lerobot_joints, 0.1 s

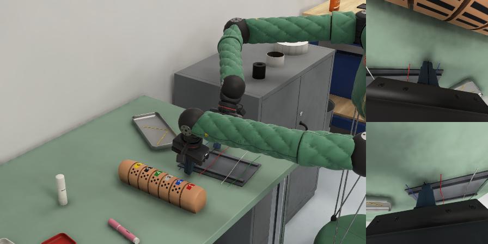R joints 86 17 -94 101 -112 62 36, 750 210 23, 28 38 -88, -80 59 0, 0. L joints 83 55 -86 90 97 -76 -95, 859 362 22, 5 -27 -96, 79 -58 21, 0. Torso joints 605. Camera 938 1772 923, -4 -89 -46, -100 5 -1
{"right_j1.pos": 86.1, "right_j2.pos": 16.9, "right_j3.pos": -94.1, "right_j4.pos": 101.3, "right_j5.pos": -111.6, "right_j6.pos": 61.7, "right_j7.pos": 35.9, "right_grip.pos": 0, "left_j1.pos": 82.7, "left_j2.pos": 55.4, "left_j3.pos": -86.2, "left_j4.pos": 90.0, "left_j5.pos": 96.9, "left_j6.pos": -76.3, "left_j7.pos": -94.9, "left_grip.pos": 0, "t1.pos": 604.7}

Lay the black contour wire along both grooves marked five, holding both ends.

{"right_j1.pos": 86.1, "right_j2.pos": 16.9, "right_j3.pos": -94.1, "right_j4.pos": 101.3, "right_j5.pos": -111.5, "right_j6.pos": 61.7, "right_j7.pos": 35.8, "right_grip.pos": 0, "left_j1.pos": 82.7, "left_j2.pos": 55.5, "left_j3.pos": -86.2, "left_j4.pos": 90.0, "left_j5.pos": 96.8, "left_j6.pos": -76.3, "left_j7.pos": -94.9, "left_grip.pos": 0, "t1.pos": 604.7}
